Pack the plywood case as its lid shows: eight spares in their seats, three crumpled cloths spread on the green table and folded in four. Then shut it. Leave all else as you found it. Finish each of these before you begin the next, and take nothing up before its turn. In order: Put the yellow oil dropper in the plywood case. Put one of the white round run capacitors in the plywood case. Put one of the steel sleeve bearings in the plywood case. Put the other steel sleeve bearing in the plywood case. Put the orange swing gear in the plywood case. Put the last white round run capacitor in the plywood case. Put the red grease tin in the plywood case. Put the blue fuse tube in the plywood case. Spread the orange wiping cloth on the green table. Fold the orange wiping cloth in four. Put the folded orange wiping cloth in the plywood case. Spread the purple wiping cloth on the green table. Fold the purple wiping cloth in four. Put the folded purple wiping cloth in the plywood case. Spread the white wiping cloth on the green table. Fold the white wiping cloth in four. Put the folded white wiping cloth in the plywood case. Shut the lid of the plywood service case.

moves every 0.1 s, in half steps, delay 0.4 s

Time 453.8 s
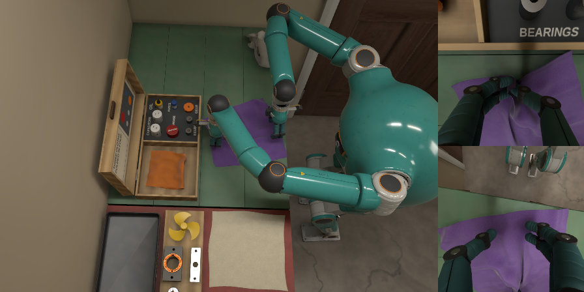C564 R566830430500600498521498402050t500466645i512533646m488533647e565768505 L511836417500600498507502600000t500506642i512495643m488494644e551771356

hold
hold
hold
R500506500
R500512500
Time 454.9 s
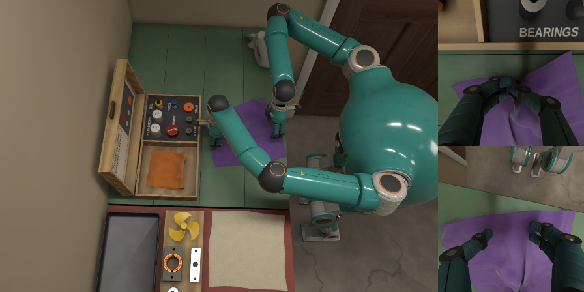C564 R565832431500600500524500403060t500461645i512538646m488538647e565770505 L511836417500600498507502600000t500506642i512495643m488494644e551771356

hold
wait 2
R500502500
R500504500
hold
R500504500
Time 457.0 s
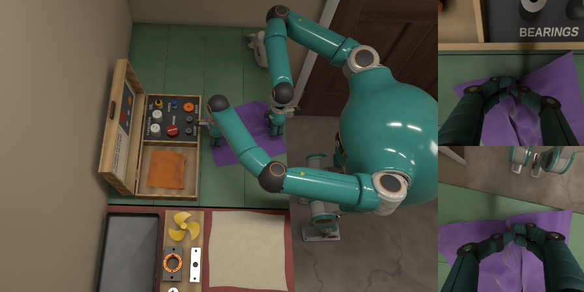C564 R565835431500600499525499403001t500494637i512510641m488512642e565771506 L511836417500600498507502600000t500506642i512495643m488494644e551771356

Rm500498500
Rt500497501
hold
R500500500i500504501m500501500
R500496500m500501500
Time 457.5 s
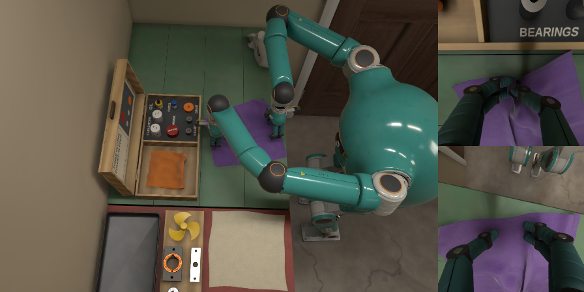C564 R565835431500600499525499403040t500471645i512527647m488528647e565771506 L511836416500600498507502600000t500506642i512495643m488494644e551771355

R500488500t500497500
R499482502t500500499i500500499
R500480500t500502499i500498499
R500484500i500497499
R500490500501502498500t500502500
hold
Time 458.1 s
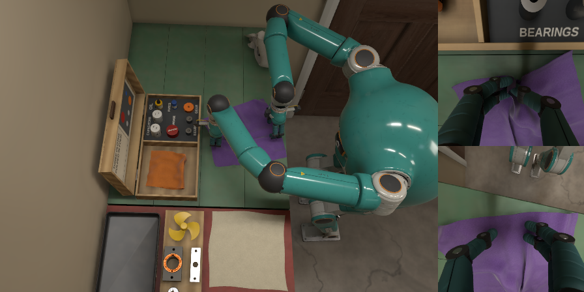C564 R565832431500600499525499403044t500468646i512531647m488528647e565770506 L511836417500600498507502600000t500506642i512495643m488494644e551771356

R500498500
hold
hold
R499500502t500499500i500501500m500501500
R498500506498498499500t500497500i500502500m500502500
R499500509498496499500
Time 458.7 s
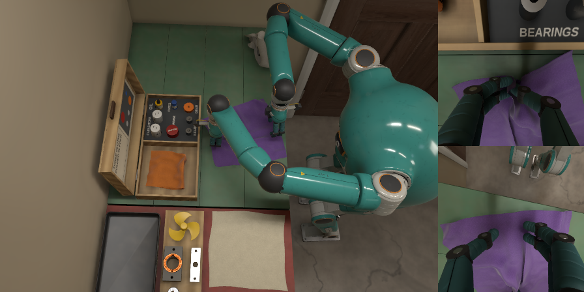C564 R565830431501600499524499403040t500471645i512528647m488528647e565769506 L511836417500600498507502600000t500506642i512495643m488494644e551771356

R498500510t500497500i500503500m500503500
R498500510500498500500t500498500i500503500m500503500
R498500510500496500500t500498500i500503500m500503500
R497500508
R498500506
hold
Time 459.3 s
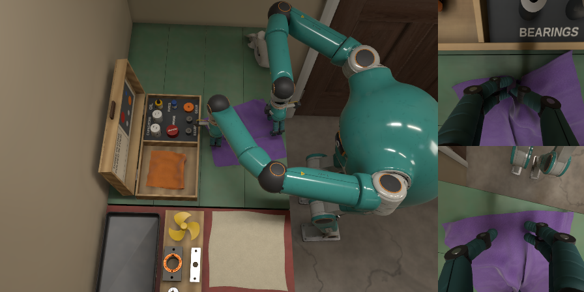C564 R565830433501600498526498403046t500468645i512530647m488531647e567769508 L511836417500600498507502600000t500506642i512495643m488494644e551771355

hold
hold
R500506500
R500512500
R500518500
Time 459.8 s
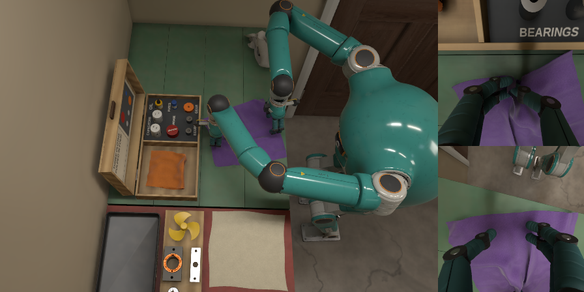C564 R564830434501600498528498404049t500466645i512533646m488533647e568769509 L511836417500600498507502600000t500506642i512495643m488494644e551771355

R500520500499500502500
R500518500
R500512500
R500506500
hold
hold
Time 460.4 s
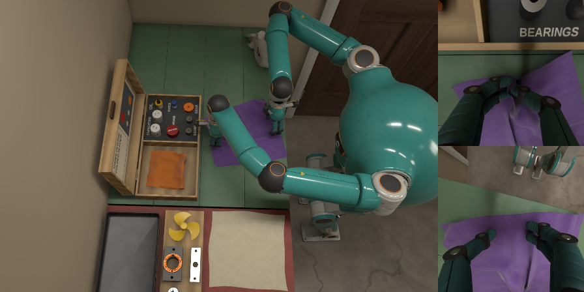C564 R564834434501600498528498404049t500466645i512533646m488533647e567771510 L511836417500600498507502600000t500506642i512495643m488494644e551771356

R500502500t500499500
hold
R500504500
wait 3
Rt500499501
hold
hold
Rt500498501 L500492500
L500484500
L499476502500498500500
R500502500 L499472502500496500500
L499470502500492500500
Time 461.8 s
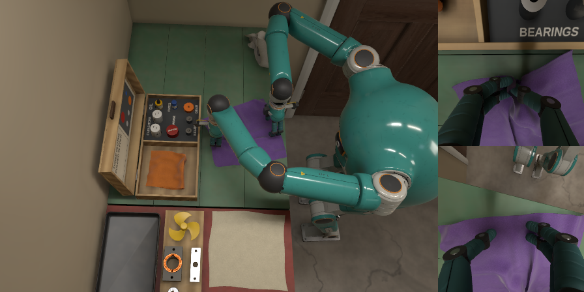C564 R564835434500600498528498404049t500466646i512533646m488533647e567771509 L511836416500600498507502600000t500506642i512495643m488494644e551771355

R500504500t500498500 L499468502500488500500
L500468503500486500500
L500470503500488500500
L500470503500488500500
L500470503500486500500
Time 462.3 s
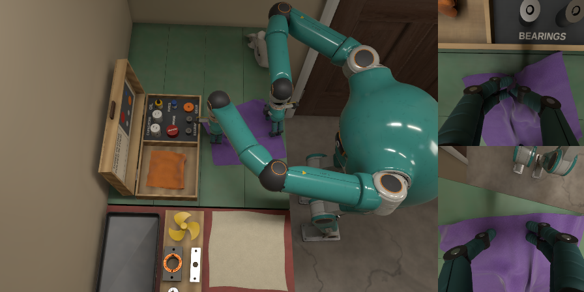C564 R564835434500600498528498404050t500466646i512533646m488533647e567771509 L511829417500600498502502600000t500506642i512495643m488494644e552767356

L499476502498488499500
L499484502498492499500
L499492502
Rt500499500 L500496500
hold
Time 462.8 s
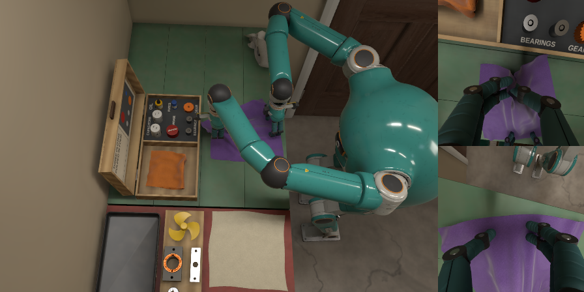C564 R564835434500600498528498404050t500466645i512533646m488533647e567771509 L511821417500600498490502599000t500506642i512495643m488494644e552763357

hold
L502494501500498500500
L504488501
L508480503500496500500
Rt500499501 L508476503500494500500
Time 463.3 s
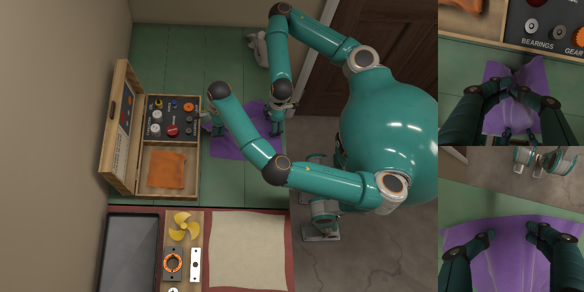C564 R564835434500600498528498404050t500466645i512533646m488533647e567771509 L511819418500600498488502599000t500506642i512495643m488494644e553762357

L509474504500494500500
L509474504500494500500
L508474503500494500500
L508474503501494498500
L509474504501496498500
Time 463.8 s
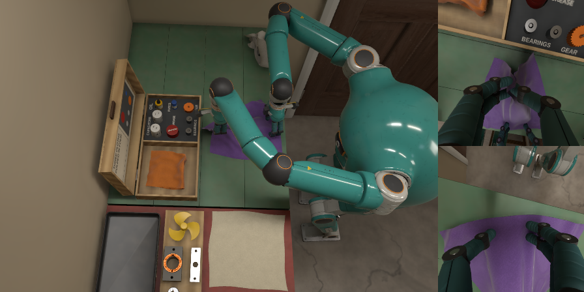C564 R564835434500600498528498404050t500466646i512533646m488533647e567771509 L513814418500600498484502599000t500506642i512495643m488494644e553759357

L509476504500496500500
L508480503500496500500
L504484501500496500500
hold
hold
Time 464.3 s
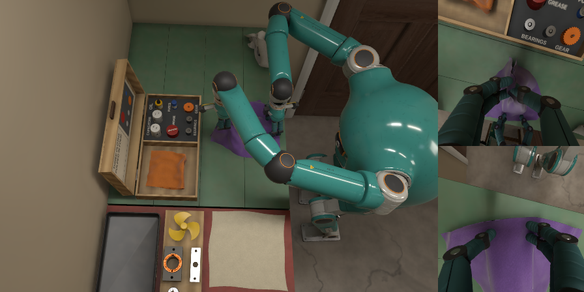C564 R564835434500600498527498404050t500466646i512533646m488533647e567771509 L515807419500600498479502598000t500506642i512495643m488494644e554756357

Rt500499500m500501500
hold
hold
hold
hold
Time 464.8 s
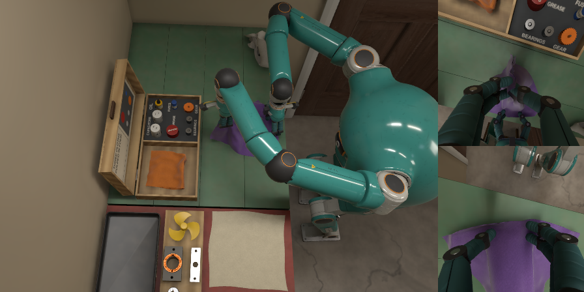C564 R564835434500600498528498404050t500466646i512533646m488533647e567771509 L516805419500600498477502597000t500506642i512495643m488494644e554755357

R502506501
hold
Rt500505500i500494500m500494500
Rt500510500i500491500m500491500
Rt500516497i500489498m500488498
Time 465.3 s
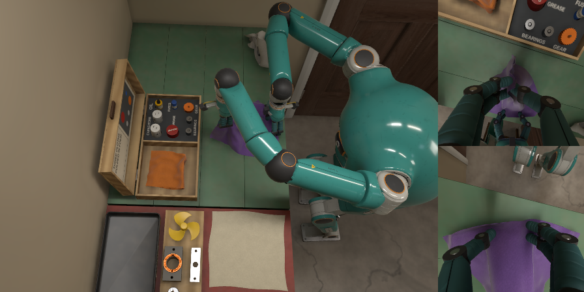C564 R564835434500600498528498404050t500466645i512533646m488533647e567771509 L516805419500600498477502597000t500506642i512495643m488494644e554755357

R500504500t500528490i500479494m500479494
R500504500t500534484i500473490m500473490
Ri500477492m500478492
R500502500t500511496i500487496m500488496
R500502500t500506500i500491499m500492499
Rt500502502i500495500m500496501
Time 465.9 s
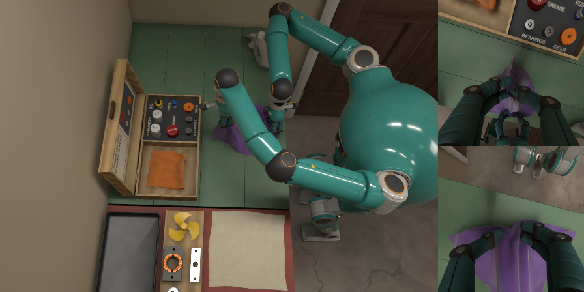C564 R564835434500600498528498404010t500488640i512516643m488515643e567772509 L516805419500600498477502597000t500506642i512495643m488494644e554755357

Rt500498503i500499501m500500502
Rt500497503
Rt500496503i500501501m500501501
R500504500
Rm500502501
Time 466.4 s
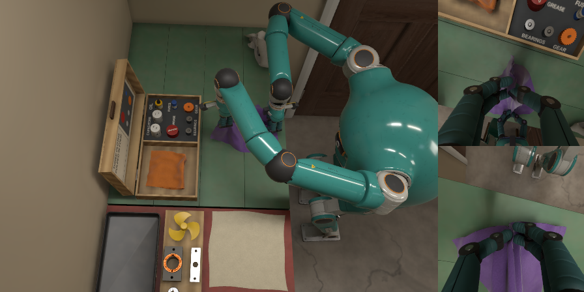C564 R564835434500600498528498404000t500493641i512510644m488509644e567772510 L516805419500600498477502597000t500506642i512495643m488494644e554755357

Rt500497501i500501501
Rt500496502
Ri500502501m500502501
R500506503t500496502
hold
Rt500496502i500503501m500502501
hold
hold
R500504500t500498501i500500501m500500501
Rt500508497i500492498m500492498
Rt500519490i500484493m500483493
Rt500527483i500478488m500478488
R502504501i500478489m500479489
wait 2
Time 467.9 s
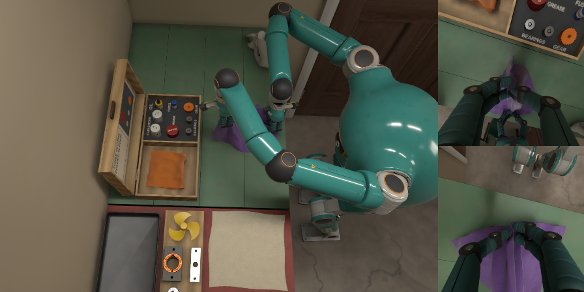C564 R564835434500600498528498404000t500492643i512509645m488508645e567772510 L516805419500600498477502597000t500505642i512495643m488494644e554755357

R502506501
hold
R502504501
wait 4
R503496500
R507486497503502500500 L497500500
R509474494 L494498501500502500500
R510468492500504500500 L494498501
R509464491500506500500 L493498503500504500500
R506464492500508500500 L492498501500506500500
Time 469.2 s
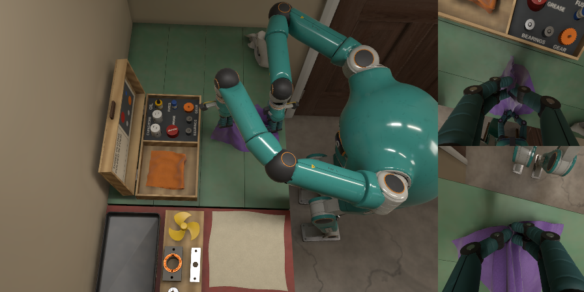C564 R565834434500600498527498404000t500495641i512505644m488506644e567771509 L516805420500600498477502597000t500505642i512495643m488494644e554755357

R505464489500508500500m500480489 L492498501500506500500
R504464488500508500500 L493498503500506500500
R502464487500510500500 L493498503500508500500
R504466488500510497500 L490496503500508500500
R505464486500510500500 L492496504500506500500
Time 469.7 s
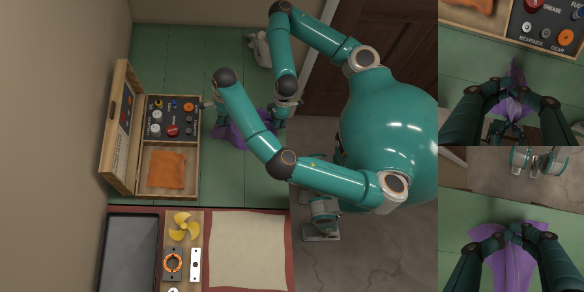C564 R567825432500600499522499402000t500495641i512505644m488506644e566766507 L514804420500600498481502598000t500505642i512495643m488494644e554755359

R502464487500510500500 L494496505500506500500
R502466487500510500500 L493496503500508500500
R503466485500510500500e498474486 L493496503500510500500
R503466485500510500500e499472484 L495496504500510500500
R500466486500510500500 L495496507500510500500
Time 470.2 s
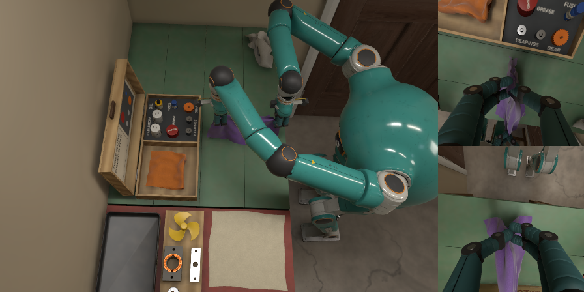C564 R568815428500600499513499401000t500495641i512505644m488506644e565761503 L512803421500600498488502599000t500505642i512495643m488494644e555755362

R500464486500510500500 L495496507500510500500
R503466485498510499500 L497496505499510502500
R502474487500508500500 L498496503499508502500
R500482493500506500500 L498496503500506500500
R500490497
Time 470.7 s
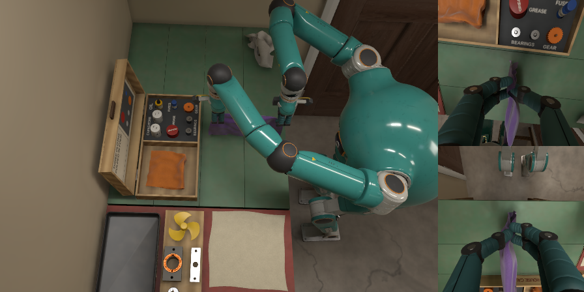C564 R568806424500600499503499400000t500495641i512505644m488506644e564755499 L510802422500600498497502600000t500505642i512495643m488494644e556755365

hold
hold
hold
hold
hold
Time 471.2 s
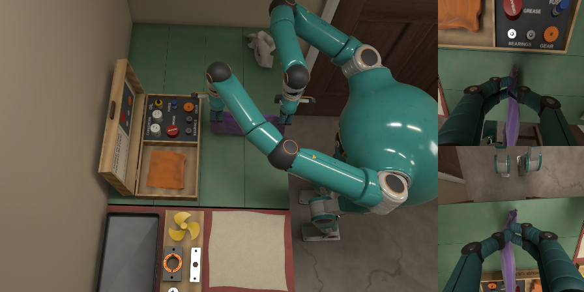C564 R569802423500600499499499400000t500495641i512505644m488506644e564752497 L510801423500600498501502600000t500505642i512495643m488494644e556755367

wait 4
R501500498 L500502500
R501508496 L500510497
R500518493 L497520493
R501528488 L496530488
R503532482 L497536483
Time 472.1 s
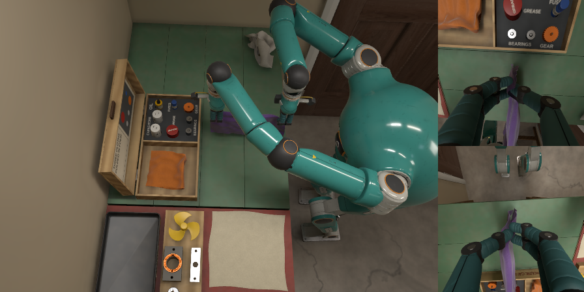C564 R569802423500600499499499400000t500495641i512505644m488506644e564752497 L510801423500600498501502600000t500505642i512495643m488494644e556755367

R503530475 L497532476
R500526468 L497526469
R500522466 L498524464
R501522464 L499522463
R499522463 L499522463
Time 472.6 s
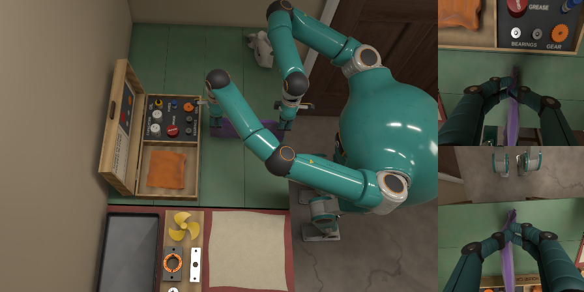C564 R569808419500600499499499400000t500495641i512505644m488506644e561756493 L509809419500600498501502600000t500505642i512495643m488494644e554758361

R499522463e487506466 L498522464
R500524466e489506463 L500524466
R500524466e490506466 L500524466
R500524466e490512466 L500524466
R500524466 L497524466
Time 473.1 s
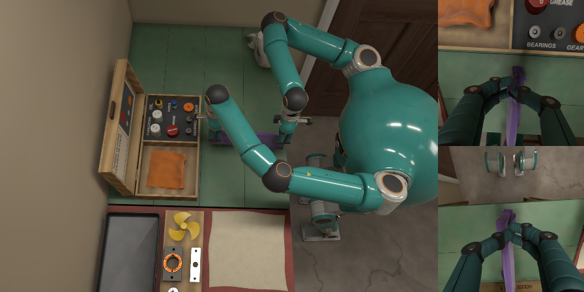C564 R569814409500600499499499400000t500495641i512505644m488506644e557758483 L509815409500600498501502600000t500505642i512495643m488494644e552761350

R499526467 L497526466
R499526467 L499526467
R501528467 L500528468
R501528467 L500526468e504508466
R500528468 L500528468e504506471
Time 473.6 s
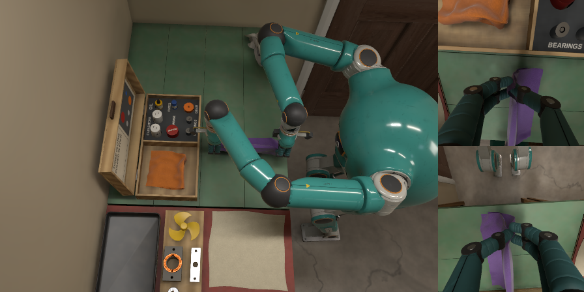C564 R569821400500600499499499400000t500495641i512505644m488506644e554762474 L509822400500600498501502600000t500505642i512495643m488494644e552764341

R500528468 L499528467
R499526467 L499526467
R499526467 L499526467
R500520473 L500518473
R501514481 L499514480
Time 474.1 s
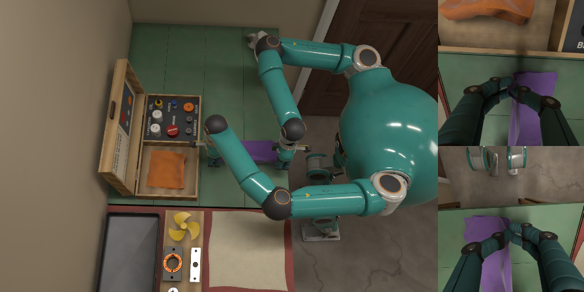C564 R569828391500600499499499400000t500495641i512505644m488506644e553766464 L509829391500600498501502600000t500505642i512495643m488494644e552767332

R501506491 L500508490
hold
R500500500
hold
Rt500523485 Lt500478487i500516492m500518491
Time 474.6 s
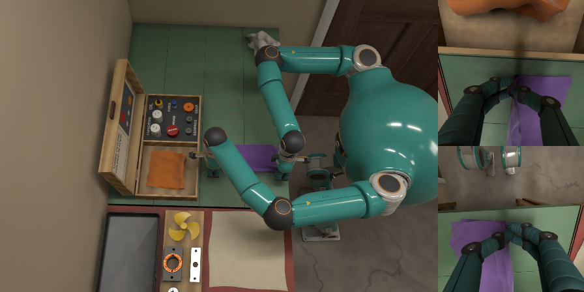C564 R569833385500600499499499400000t500495641i512505644m488506644e553769458 L509834385500600498501502600000t500505642i512495643m488494644e553769327

R500500497t500517491i500487494m500486493 L500500497t500483491i500512495m500514494
R499500494t500502499i500500499m500498499 L499500494t500486493i500510496m500512495
R500500493t500491503i500508502m500507502 L500500493t500491496i500506498m500507497
R500500493t500488504i500511503m500510503 L500500493t500502500i500497501m500499500
R500500493t500485504i500513503m500513503 L500500493t500512503i500489503m500490502
R500500493t500492502i500507501m500507501 L500500493t500510503i500490502m500492502
R500500493t500494500i500506500m500506500 L499500494t500514503i500487502m500487502
R500500493 L497500493t500505501i500495501m500495501
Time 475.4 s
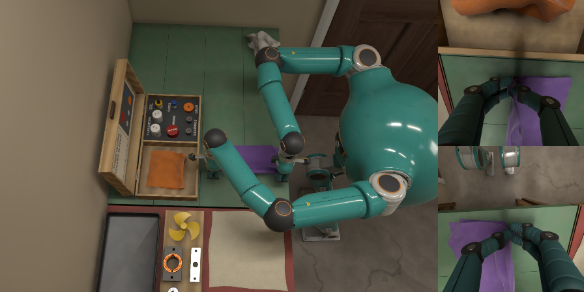C564 R569833384500600499499499400001t500491643i512509645m488509645e553769457 L509834384500600498501502600000t500506643i512494644m488493645e553769326

R500500493t500495500i500506500m500506500 L499500492502500501500t500508500i500492500m500492500
R500500493i500504500m500504500 L500500493t500503500i500497500m500497500
R500500493t500494500i500506500m500506500 L500500493t500508500i500492500m500492500
R499500494 L500500493i500494500
hold
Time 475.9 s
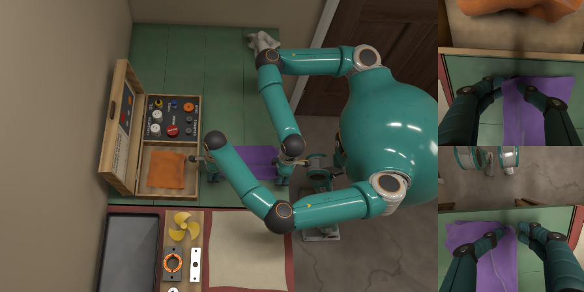C564 R569833382500600499499499400025t500479645i512520647m488520647e553769455 L508834382500600498501502600021t500520646i512481647m488481647e554769324

hold
hold
hold
R501490496t500498500i500502500m500502500 L500490497t500501500i500498500m500498500
R500480493t500496500i500504500m500504500 L500478493t500503500i500497500m500497500
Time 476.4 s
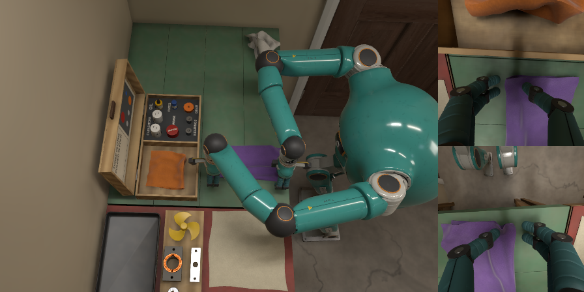C564 R569833380500600499499499400038t500472645i512527647m488527647e553769454 L508834381500600499501501600038t500528646i512473647m488473647e554769323

R500470490t500497500 L501468491
R498462489t500497500i500503500m500503500 L502462490t500503500i500497500m500497500
R497458490 L503460492
R495460494t500498500i500502500m500502500 L503460492t500502500i500498500m500498500
R496468495i500501500 L503468495
R497478498e503480500 L502476497498500499500
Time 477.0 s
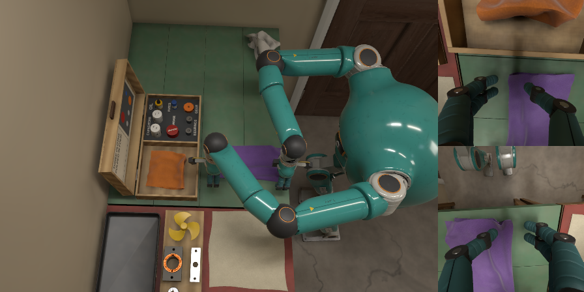C564 R568827379500600498499498400045t500469646i512530647m488530647e553766452 L509828379500600499501501600044t500531646i512470647m488470647e555766321

R500488497
L500496500
hold
hold
R495500511500492500500 L507500497500492500500
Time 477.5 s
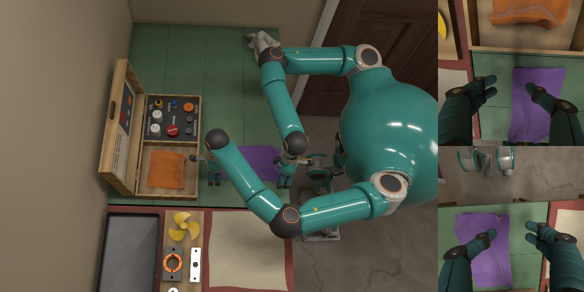C564 R568819377500600498499498400048t500467645i512532647m488532647e554761452 L509820378500600498501502600047t500533646i512468647m488468647e556762321

R489498519499482502500 L511498495500482500500
R483498527499474502500 L517498493501472498500
R480498535499468502500 L520498492501468498500
R479498537499464502500 L521498491501466498500
R479498537499464502500 L521498491501464498500
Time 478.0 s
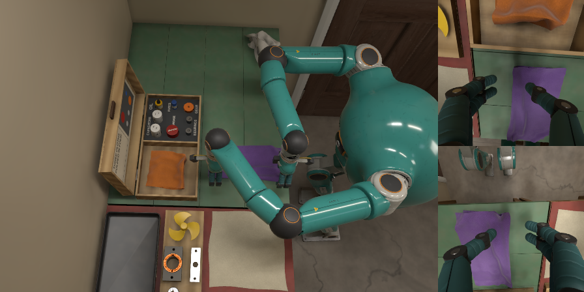C564 R567820379500600498505498400048t500467645i512532647m488532647e554762454 L511820377500600498495502600048t500533646i512468647m488468647e556762320

R479498537500464503500 L521498491501464498500
R479498537500466503500 L523500492501464496500
R479498537500466503500 L523500492501464496500
R479500537500464503500 L522500493501466498500
R479502534502464501500 L521500498501466498500e509488487
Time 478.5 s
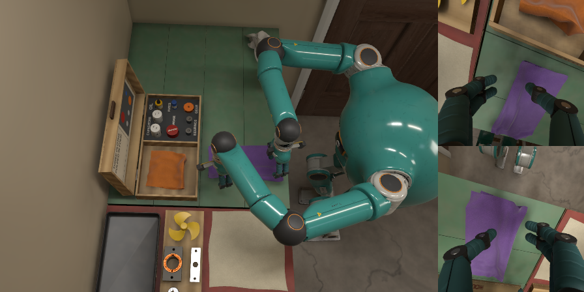C564 R561819389499600497536497407048t500467645i512532647m488532647e553763465 L516819375502600500464501593048t500533646i512468647m488468647e558761315

R478502531500466500500 L520500499501464498500
R476502527499466502500e505500528 L522500501501464498500
R477502523499464502500e504502525 L523502502501466498500
R478506517500464500500e503504517 L525506506501466498500
R480508515502466501500e501512513 L525508510498464499500
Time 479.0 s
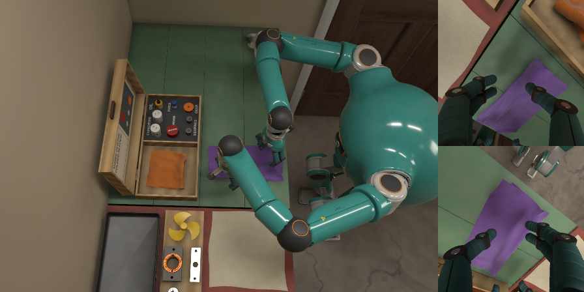C564 R555819398499600496564498423048t500467645i512532647m488532647e554766475 L522820374504600501436501576048t500533646i512468647m488468647e561759311

R479506512502464501500e501506508 L524504514500464500500
R480508511500464500500e501508508 L526508516500466500500
R479506509500466500500e501506508 L524506514500464500500
R479512509500466500500 L523512516501464498500
R480510508500464500500 L520508517501464498500
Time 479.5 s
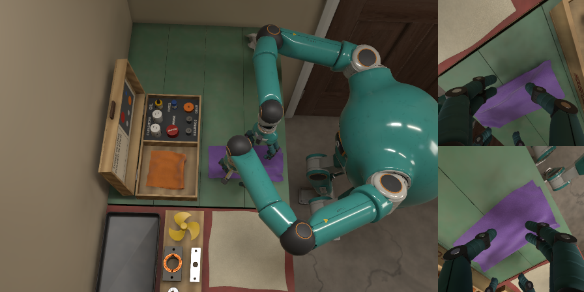C564 R550821403500600496586498449048t500467645i512532647m488532647e554767479 L529821376504600503414502551048t500533646i512468647m488468647e562758309

R483508507500464500500 L520508514500466500500
R480512508502466501500 L521514515500468500500
R480518508502470501500 L521518515500470500500
R485528504500476500500 L518526513500476500500
R489532502499484502500 L510530510500484500500
